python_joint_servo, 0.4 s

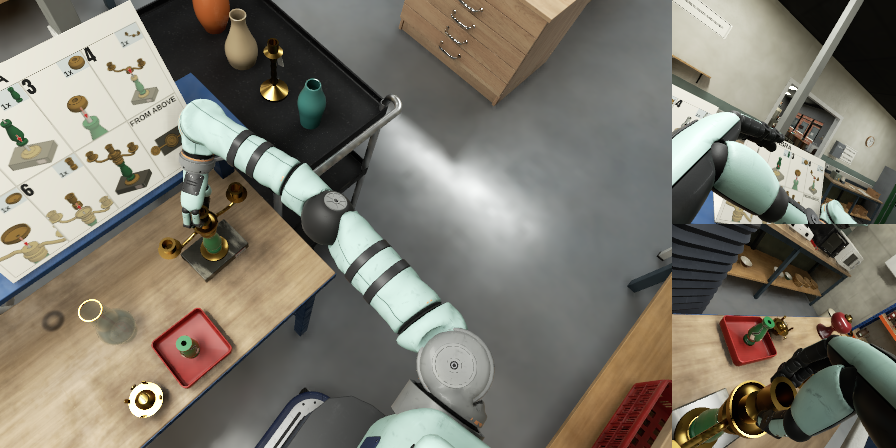R joints 78 36 -52 27 151 -124 -57, 576 -236 1082, 0 0 -100, -33 94 0, 24, tips 13 21 105, 20 58 105, 6 57 105. L joints 34 69 8 111 132 -47 65, 432 229 1434, -3 -100 -6, -96 4 -27, 81, tips 13 10 103, 18 -89 104, 3 -89 105. Torso joints 354. Base. Camera 188 -22 1952, 17 -39 -91, -80 -59 11
right.servo_j([1.366, 0.624, -0.907, 0.470, 2.643, -2.172, -1.003])
right.gripper.move(0.024)
right.move_thumb(0.013, 0.021, 0.105)
right.move_index(0.020, 0.058, 0.105)
right.move_middle(0.006, 0.057, 0.105)
left.servo_j([0.602, 1.204, 0.143, 1.944, 2.311, -0.820, 1.126])
left.gripper.move(0.081)
left.move_thumb(0.013, 0.010, 0.103)
left.move_index(0.018, -0.089, 0.104)
left.move_middle(0.003, -0.089, 0.105)
torso.move(0.354)
base.move(0.000, 0.000, 0.000)

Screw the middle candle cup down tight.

right.servo_j([1.365, 0.626, -0.907, 0.476, 2.643, -2.170, -1.001])
right.gripper.move(0.003)
right.move_thumb(0.015, 0.040, 0.099)
right.move_index(0.019, 0.048, 0.103)
right.move_middle(0.005, 0.047, 0.102)
left.servo_j([0.601, 1.204, 0.145, 1.945, 2.311, -0.820, 1.126])
